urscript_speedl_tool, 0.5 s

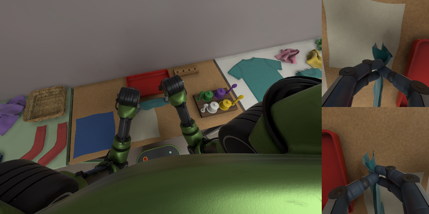R 33 643 360, 0 100 0, 24 0 -97, 0, tips 0 -3 140, 12 7 145, -12 9 144. L -144 643 305, 0 100 0, -25 0 97, 0, tips 0 14 141, 12 5 143, -12 2 142. Base. Camera 795, 0 91 42, 100 0 0

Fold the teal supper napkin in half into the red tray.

speedl(in_tool([0.019, -0.093, 0.014, -0.01, 0.00, 0.06]), a=5) # right
rq_move(255) # right
set_thumb([0.000, 0.000, 0.000]) # right
set_index([0.000, 0.000, 0.000]) # right
set_middle([0.000, 0.000, 0.000]) # right
speedl(in_tool([-0.020, 0.094, 0.012, 0.01, 0.00, -0.02]), a=5) # left
rq_move(255) # left
set_thumb([0.000, 0.000, 0.000]) # left
set_index([0.000, 0.000, 0.000]) # left
set_middle([0.000, 0.000, 0.000]) # left
set_base([0.000, 0.000, 0.000])
